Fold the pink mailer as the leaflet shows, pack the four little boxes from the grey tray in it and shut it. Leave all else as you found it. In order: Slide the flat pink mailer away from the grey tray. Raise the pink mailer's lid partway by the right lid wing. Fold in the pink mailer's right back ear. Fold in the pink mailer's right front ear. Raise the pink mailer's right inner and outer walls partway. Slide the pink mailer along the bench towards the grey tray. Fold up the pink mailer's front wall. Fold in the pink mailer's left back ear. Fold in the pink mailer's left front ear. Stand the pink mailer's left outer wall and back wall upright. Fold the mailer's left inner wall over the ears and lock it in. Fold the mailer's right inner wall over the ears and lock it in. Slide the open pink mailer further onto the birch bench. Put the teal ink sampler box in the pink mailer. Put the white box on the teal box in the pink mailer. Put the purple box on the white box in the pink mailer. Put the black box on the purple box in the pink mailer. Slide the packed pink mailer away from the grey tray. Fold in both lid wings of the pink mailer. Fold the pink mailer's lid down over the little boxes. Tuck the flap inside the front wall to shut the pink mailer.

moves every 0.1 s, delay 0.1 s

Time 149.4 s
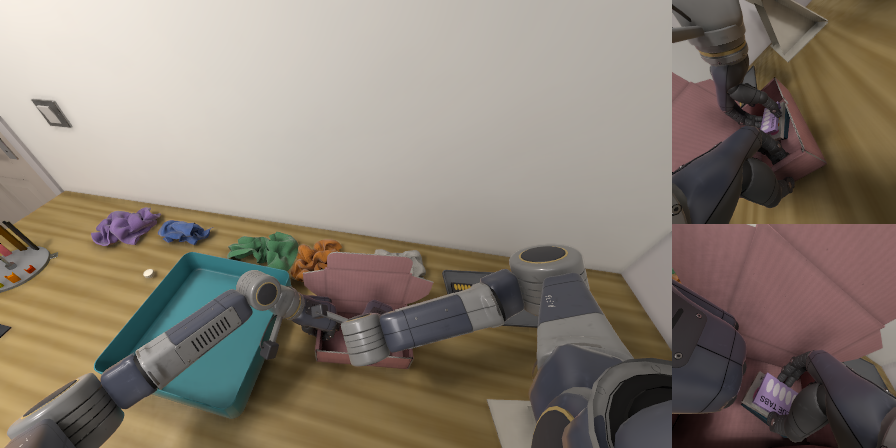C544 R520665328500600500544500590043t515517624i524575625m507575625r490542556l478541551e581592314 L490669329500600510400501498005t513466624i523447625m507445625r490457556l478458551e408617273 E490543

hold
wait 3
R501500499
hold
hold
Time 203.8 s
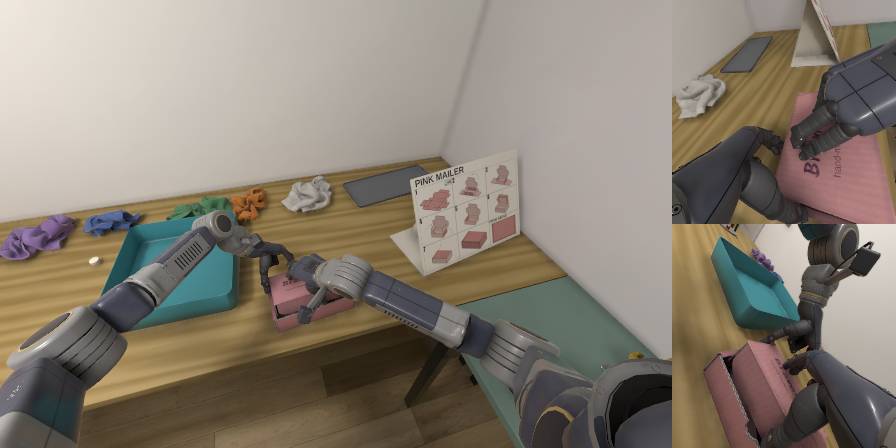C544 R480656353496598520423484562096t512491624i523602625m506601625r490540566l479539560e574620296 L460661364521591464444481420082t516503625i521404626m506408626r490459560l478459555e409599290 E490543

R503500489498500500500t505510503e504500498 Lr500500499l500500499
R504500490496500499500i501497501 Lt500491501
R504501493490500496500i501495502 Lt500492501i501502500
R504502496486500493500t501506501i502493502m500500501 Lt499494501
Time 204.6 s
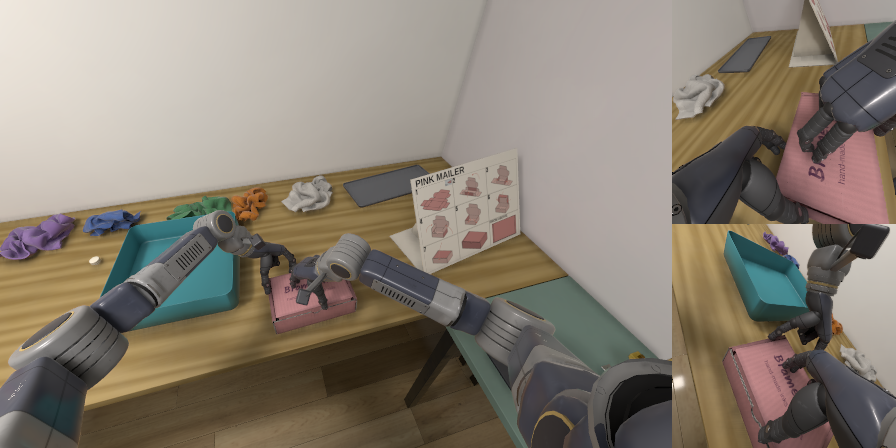C544 R483656349506600496423507564089t518499626i525600626m506606625r490540566l479539560e573614303 L461661364521591463443481420083t516505624i523406626m506407626r490459560l478459554e409599290 E490543

Rt498495499i499501500m500492502 Li500499500m500498500l500501502
Rt499495499i499504499m500491502 Lt499494501m500499500
R502502498i499505499m500491501 Lt499493501i500501500m500501500
R502499498i500503499m500491501 L500499499t499496501i500499500m500499500r500500501
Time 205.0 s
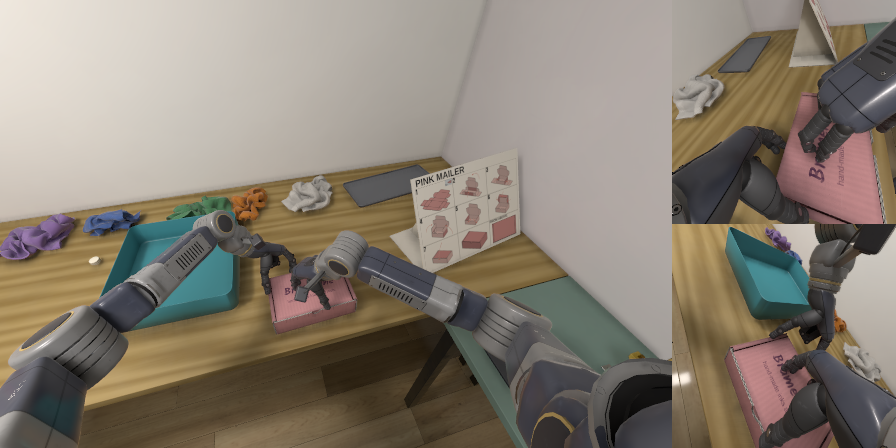C544 R483656349507600495423509564093t515493625i524599626m506604625r490540566l479539560e572613305 L461661364520591463443481420084t516505624i523405626m506406626r490459562l478461557e409599290 E490543

R502493498499500499500 L500494500t499500500i500496500m500496500r500500502l501500502
R501486499 L500487500t499502500i500494500m500494500
R502480499m500503499e502489508 L498479499t499503500r500500502
R508471499m500505499 L493467496t500502500l500500501
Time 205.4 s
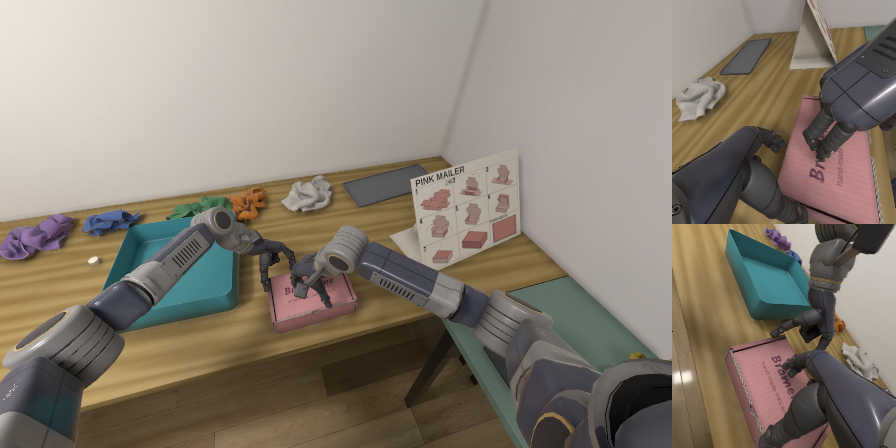C544 R484653348508599494423510564091t515493625i524601625m506596626r490540566l479539560e572612305 L461658363521591463443481420087t515504625i523401626m506403626r490459564l479461558e408598289 E490543

R517464500m500505499 L486460492
R527464502 L478462482r500501501e474487487
R535467503 L475469475e471490481
R537471504 L479479478m500499500
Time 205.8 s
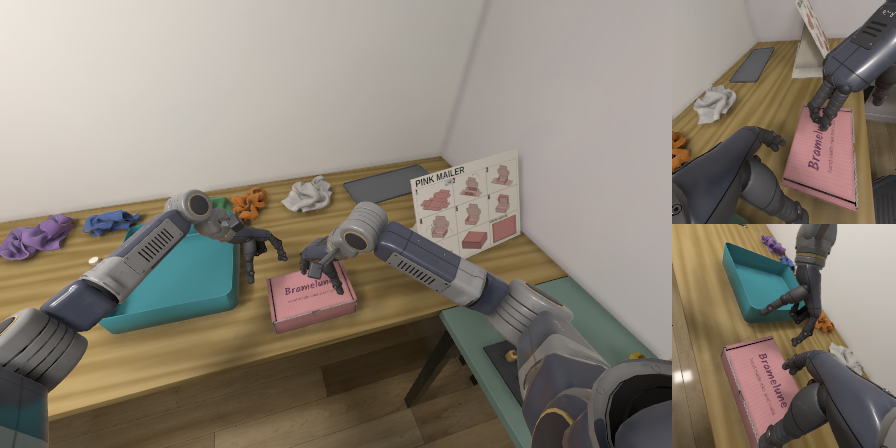C544 R493638349508599494424510564093t515493625i524601625m506601625r490540566l479539560e577607307 L453642358521591464443482420091t515506625i523400626m506401626r490460566l478461559e400593286 E490543

R533476504 L487488485
R520487502 L494494493
hold
hold
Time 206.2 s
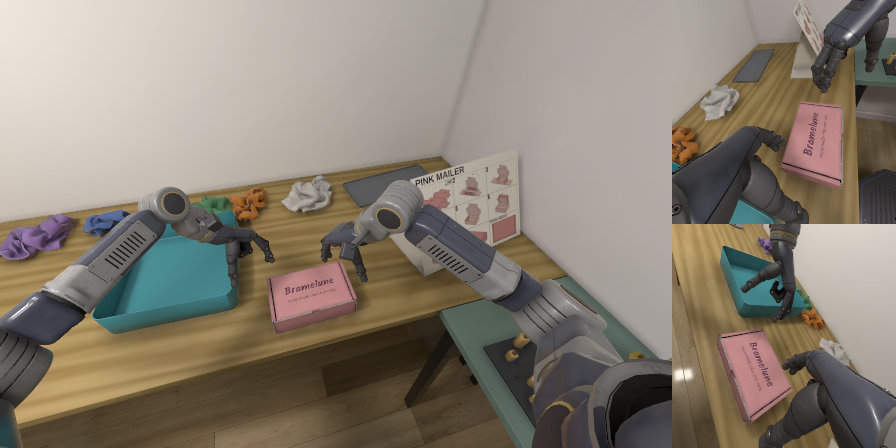C544 R504629350508599494423510564093t515493625i524601625m506601625r490540566l479539560e585604305 L448637353521591464443482420091t515506625i523400626m506400626r490460566l478461559e393592280 E490543

hold
hold
hold
hold
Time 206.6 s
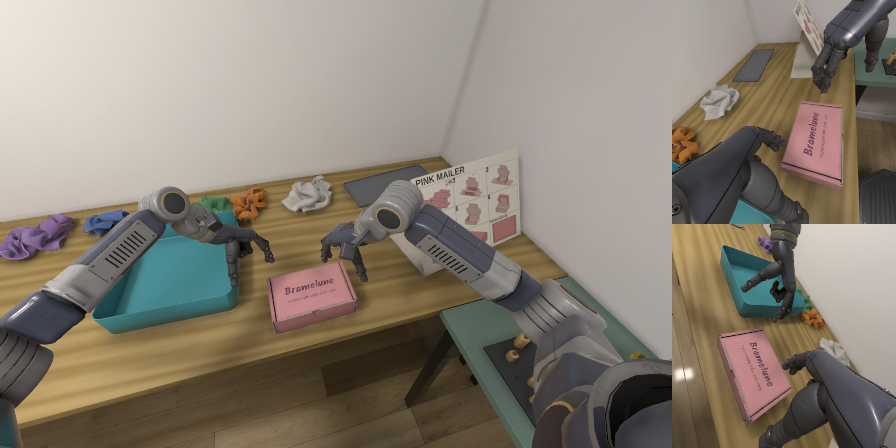C544 R504629350508599493424510564093t515493625i524601625m506601625r490540566l479539560e585604304 L448637353521591464443482420091t515506625i523400626m506400626r490460566l478461559e393592280 E490543

L501499499
hold
hold
hold
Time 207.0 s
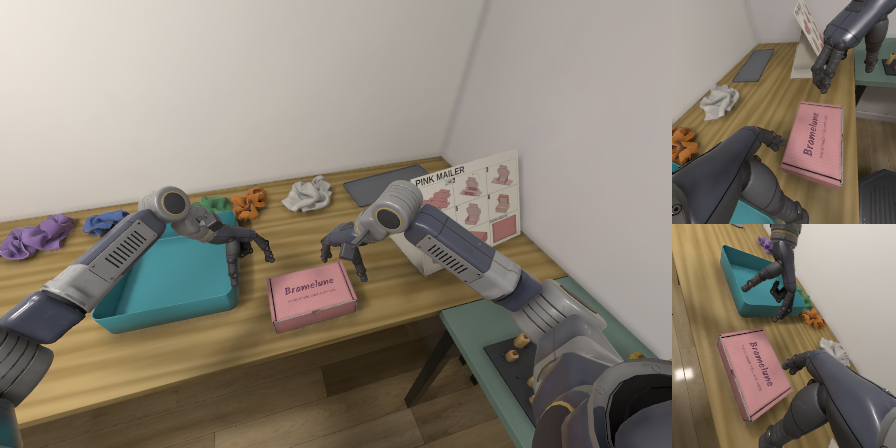C544 R504630350508599493424510564093t515493625i524601625m506601625r490540566l479539560e585604304 L448637353521591464443482420091t515506625i523400626m506400626r490460566l478461559e393592280 E490543

hold
hold
hold
hold
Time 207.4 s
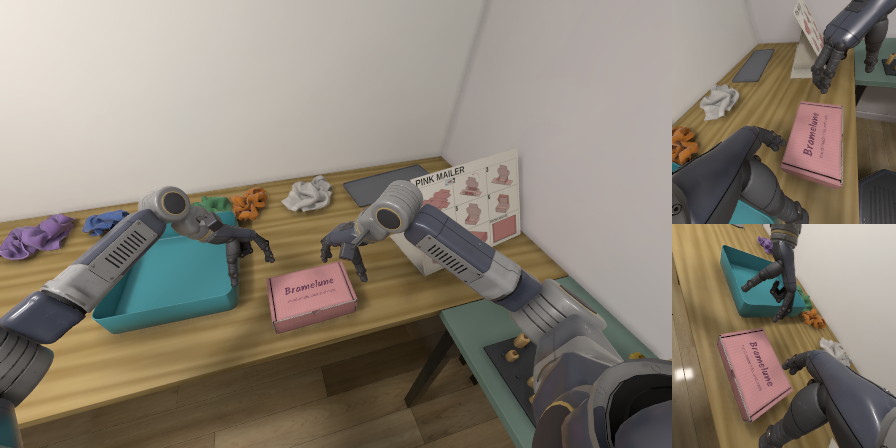C544 R504630350508599493424510564093t515493625i524601625m506601625r490540566l479539560e585604304 L448637353521591464443482420091t515506625i523400626m506400626r490460566l478461559e393592280 E490543

done
